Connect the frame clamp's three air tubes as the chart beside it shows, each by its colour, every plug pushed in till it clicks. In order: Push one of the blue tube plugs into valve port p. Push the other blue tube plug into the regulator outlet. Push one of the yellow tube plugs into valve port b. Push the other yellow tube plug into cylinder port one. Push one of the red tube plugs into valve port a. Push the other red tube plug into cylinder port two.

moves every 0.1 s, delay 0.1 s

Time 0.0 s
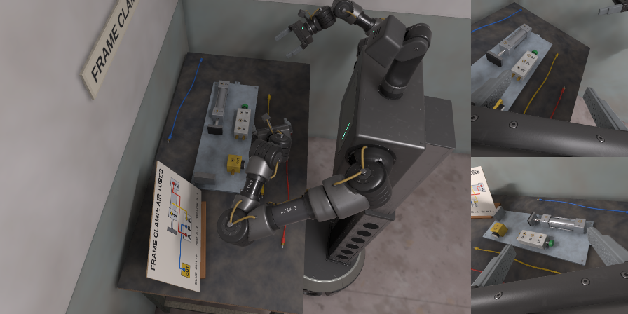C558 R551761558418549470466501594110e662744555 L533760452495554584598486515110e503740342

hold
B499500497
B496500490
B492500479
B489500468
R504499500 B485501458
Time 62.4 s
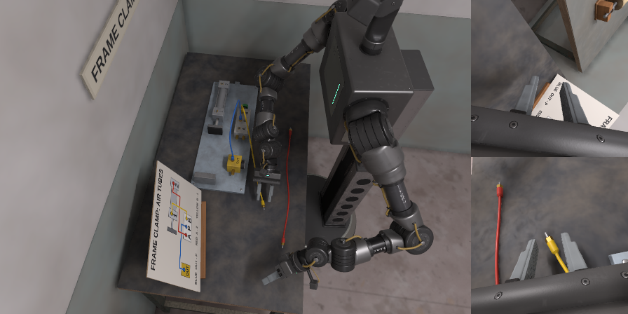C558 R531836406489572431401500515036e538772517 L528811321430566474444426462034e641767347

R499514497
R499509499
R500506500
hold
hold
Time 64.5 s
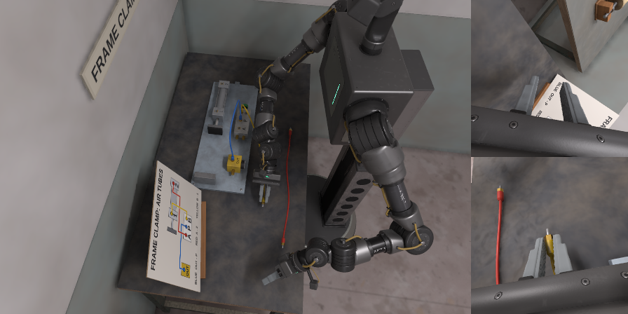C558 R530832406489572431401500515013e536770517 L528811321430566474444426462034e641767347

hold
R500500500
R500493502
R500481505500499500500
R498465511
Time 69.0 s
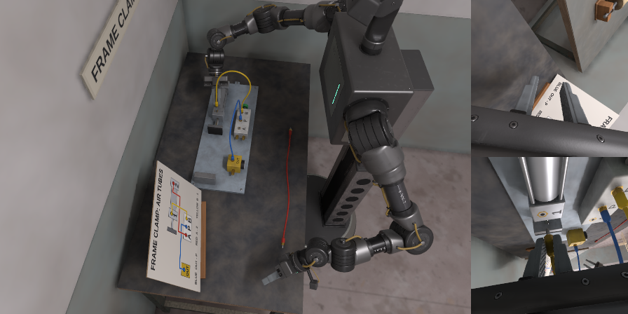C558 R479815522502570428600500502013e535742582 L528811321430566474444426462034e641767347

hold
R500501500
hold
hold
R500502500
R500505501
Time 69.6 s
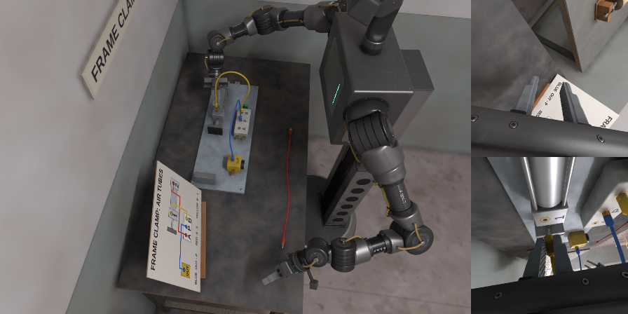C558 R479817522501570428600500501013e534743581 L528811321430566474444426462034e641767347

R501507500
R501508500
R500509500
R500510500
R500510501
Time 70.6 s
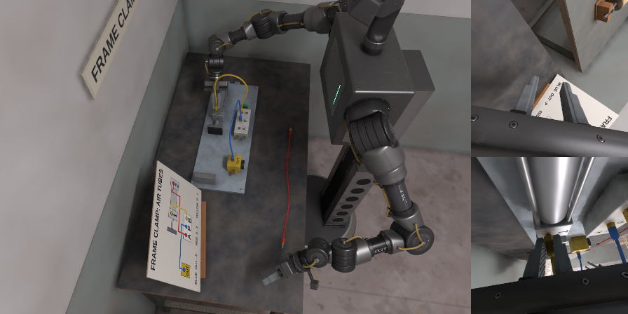C558 R478823522501568427600501502013e532745576 L529811320430566474444426462034e641767347

R501512503
R501512502
hold
R501511501
R501507500
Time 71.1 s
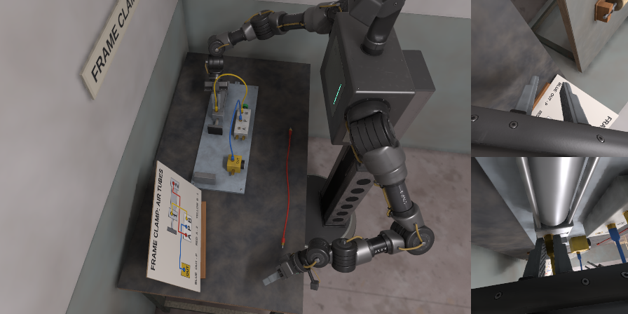C558 R478824522501568427600501502013e532745576 L529811320430566474444426462034e641767347

R501502500
R501499500
R501498500
hold
R501499500
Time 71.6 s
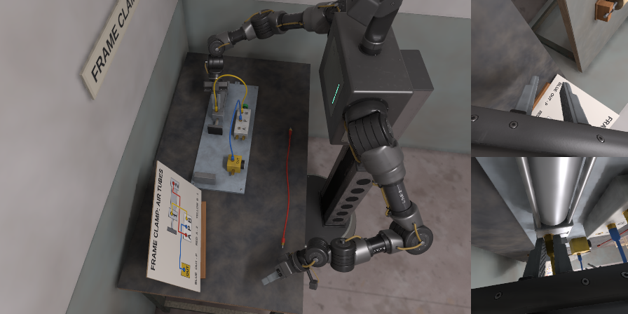C558 R478823522501570428600500501013e533745577 L528811321430566474444426462034e641767347

hold
hold
R501499500500500500505
hold
R501499500500500500513
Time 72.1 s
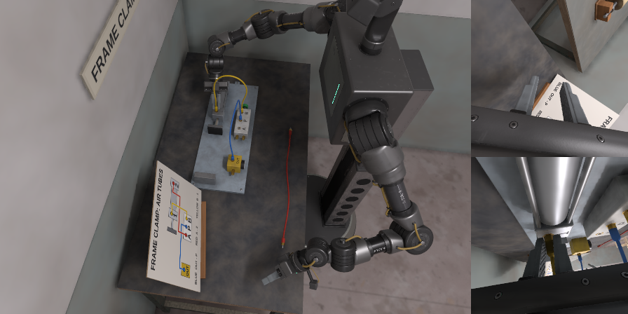C558 R478823522501570428600500501013e533745577 L528811321430566474444426462034e641767347

hold
hold
hold
R500499506500500500506
R500496514
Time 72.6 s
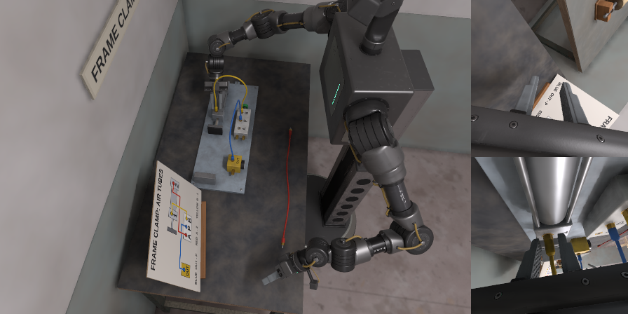C558 R479823522501570428600500501032e533745578 L528811321430566474444426462034e641767347

R500491523500500500503
R500487528
R500482530
R499475531
R500474528
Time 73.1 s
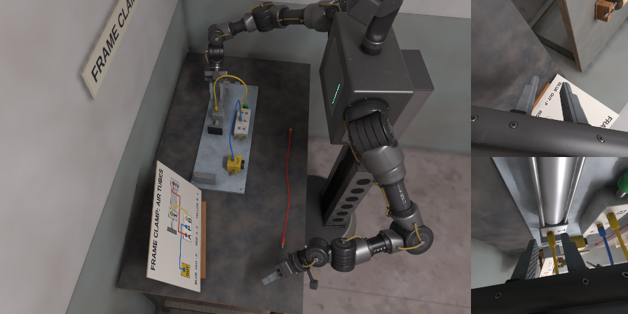C558 R479816535501570428600500501035e534740582 L528811321430566474444426462034e641767347

R500478521
R500486513
R500494506
hold
hold
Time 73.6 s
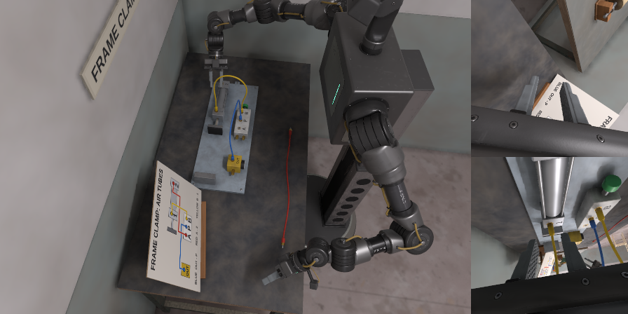C558 R478808544501570428600500501035e534734588 L528811321430566474444426462034e641767347

B497500497
B488500487
B475501474
L503498501 B462501461
R506497502 L504497502 B452502452
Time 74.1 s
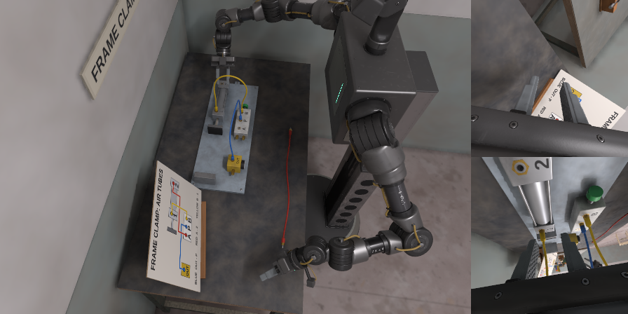C558 R490809551497570429600499496035e545733590 L527811325429567478442426466034e642767346

R505497501 B445503443
B440503437
B438504437
B440503438
B445503444
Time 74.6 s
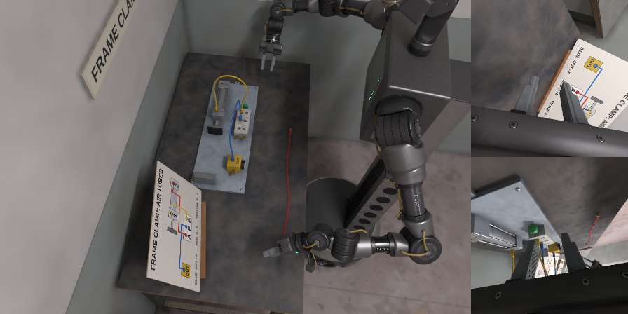C558 R552808575479570432596500471035e619733599 L531810347425566496435426481034e647767338

B453502452
B462502461
B474501474
R496502500 L497502500 B487501488
L498502499
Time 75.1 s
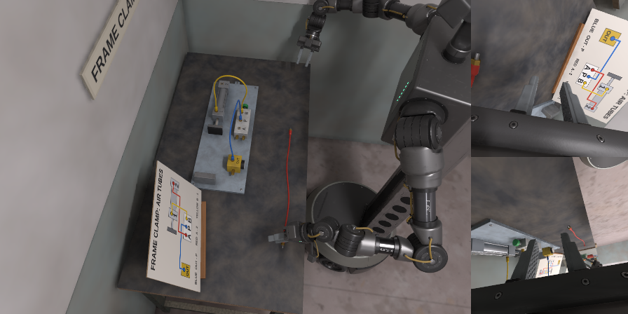C558 R585808580470570435591501459035e654734596 L536810357425566506434426489034e649767333

R496502500
hold
hold
hold
R501499500
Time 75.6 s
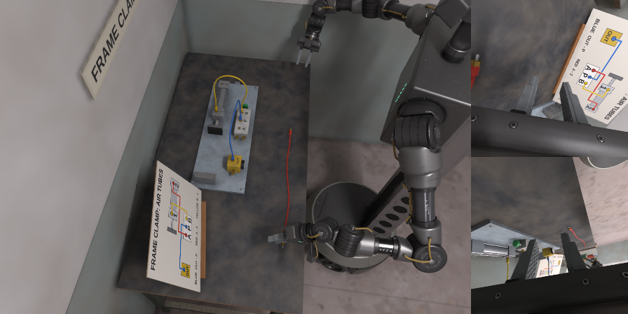C558 R584808580471570435591500459035e653734596 L535810357425566506433426489034e649767333

hold
hold
hold
hold
R497499485503501506500 B500500500
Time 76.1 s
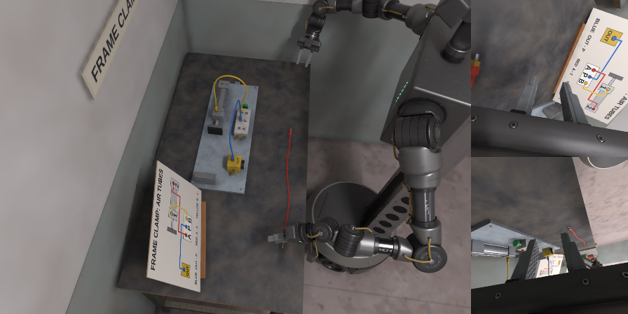C558 R584808580471570435591500459035e653734596 L535811357425566506433426489034e649767333

R492498470508501512500
R490498463515502518500
R488498461520503523500
R488500459525504523500
R487502457530504521500
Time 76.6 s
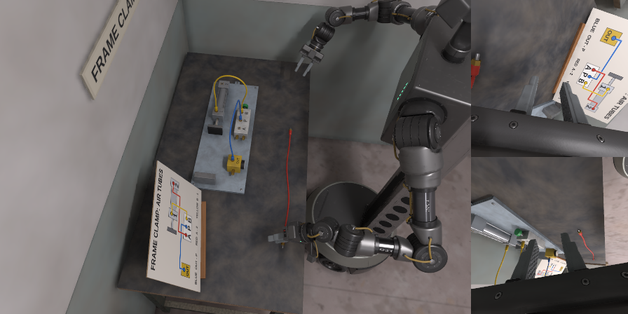C558 R579809562446573457584540463035e676744597 L535810357425566506433426489034e649767333

R487505457533504517500
R488507457535504512500
R490508459535503506500
R492508461533503501500
R494511460533503495500
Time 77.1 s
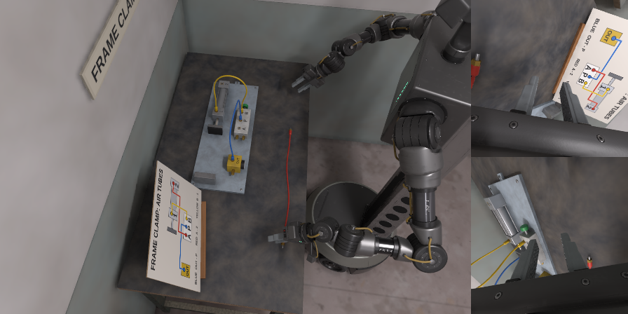C558 R573812542432573501573568490035e673758588 L535811357425566506433426489034e649767333

R496515458534503489500
R496516456534503484500
R495516456532503480500
R496517454528503475500
R498519453524503471500e463521410
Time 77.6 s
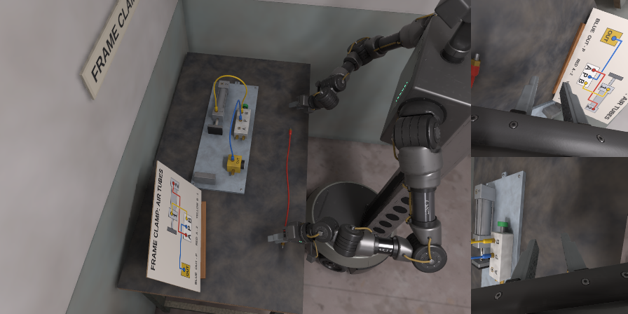C558 R570821518456574551590537522035e640773552 L535811357426567506433426489034e649767333

R500519456518502472500e470510418
R499518462512502477500
R499515471506501485500
R499511481
R500506491500500498500
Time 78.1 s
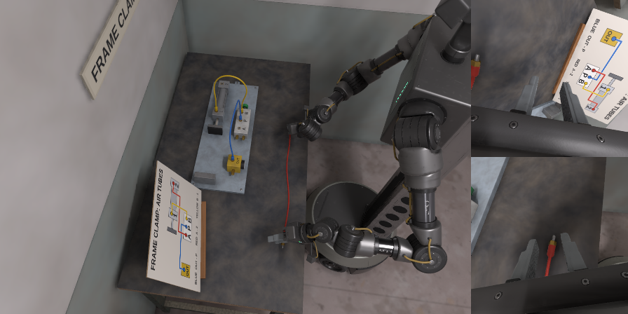C558 R569829501484573566597500524035e630775523 L535811357426566506433426489034e649767333

hold
hold
hold
hold
R499505502500500501503
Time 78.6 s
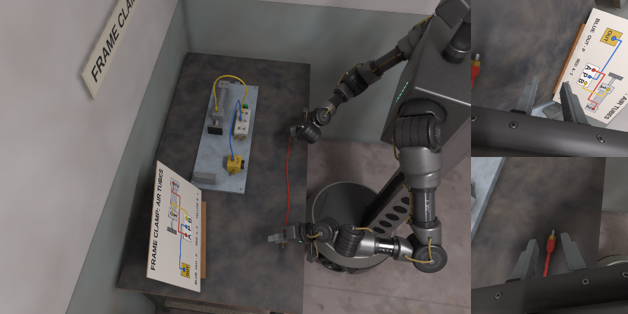C558 R569830500484573566597500524035e629775520 L535811357425566506433426489034e649767333

R498511504
R497517507500500500500
R497520507
R498519506
R499514503
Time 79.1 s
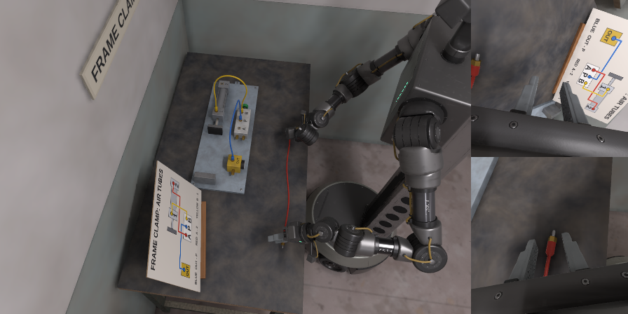C558 R568838503484573567597500524038e629775519 L535811357425566506433426489034e649767333

R499509501
R500506500
hold
hold
R500500500500500500462
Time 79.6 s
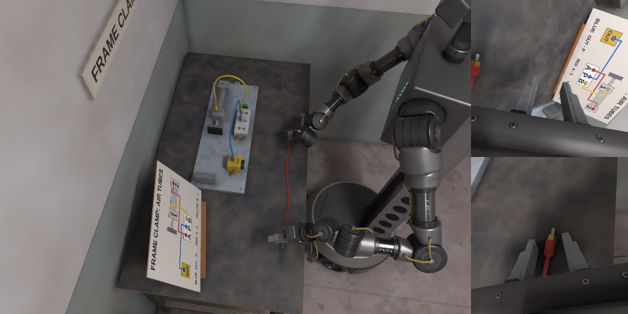C558 R567841503484573566597500524038e629775518 L535811357425566506433426489034e649767333

hold
hold
hold
hold
hold
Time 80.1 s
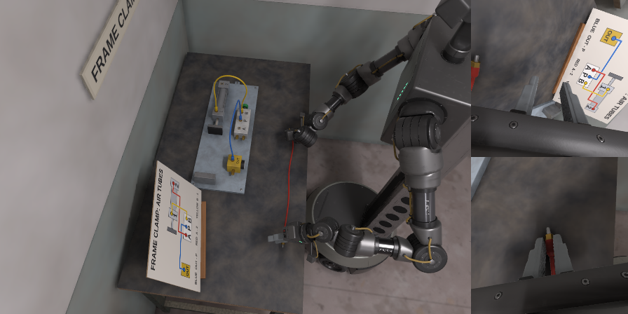C558 R567841503484573566597500524013e628774517 L535811357425566506433426489034e649767333

R500499500
R500496500
R500492500
R500485500
R500481501
R500483501
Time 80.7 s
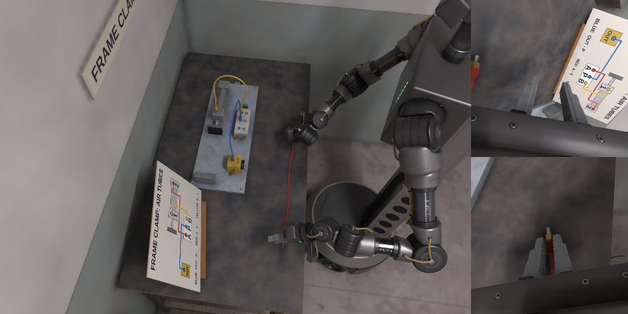C558 R567838503484573566597500524013e629775519 L535811357425566506433426489034e649767333

R500489501
R500494500
hold
hold
hold
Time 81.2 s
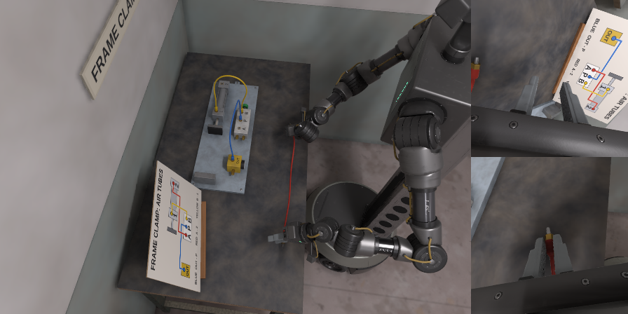C558 R567832503484573566597500524013e629775521 L535811357425566506433426489034e649767333

R496496496500494499500
R491492491501487499500
R484488487500479503500
R477485484497474508500
R473485484493472511500
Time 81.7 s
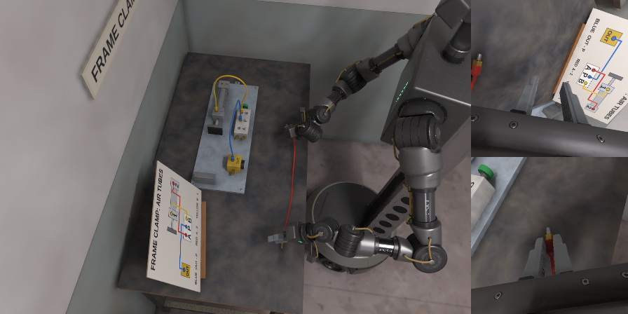C558 R561828498463572559587505549013e627772526 L535811357425566506433426489034e649767333

R472486484490473512500
R472487484486474512500
R472487484482475511500
R472487484478478509500e493475540
R472487485475482506500e500482533
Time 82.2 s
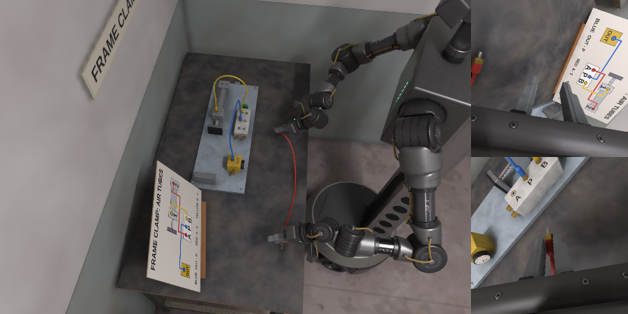C558 R546821489431570515554537576013e620760546 L535811357425566506433426489034e649767333

R472488488471488503500e505492524
R473489491470494500500e507498515
R475492493470500496500
R476493496470506494500
R478494499472512491500
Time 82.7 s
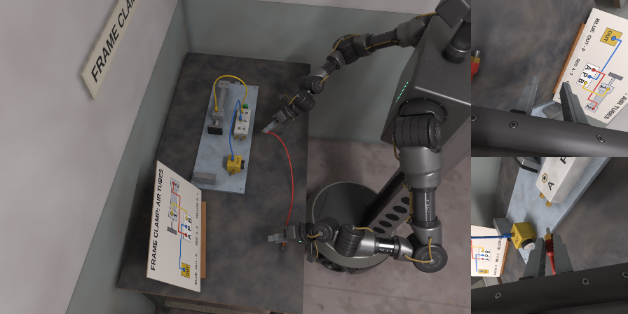C558 R534816485431568476548568555013e623758552 L535811357425566506433426489034e649767333

R480496501473515490500
R482497503475517489500
R484499503477520489500
R485499505478522489500
R486500505480522490500
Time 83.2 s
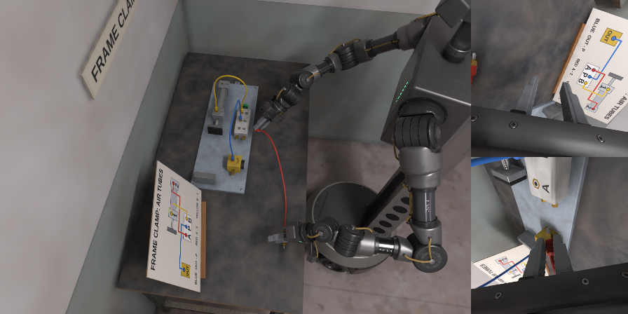C558 R524815485434566465570571502013e623762546 L535811357425566506433426489034e649767333

R486500506480523490500
R487501505480523490500
R487502507481524490500
R487502508481524491500
R489502507481524492500
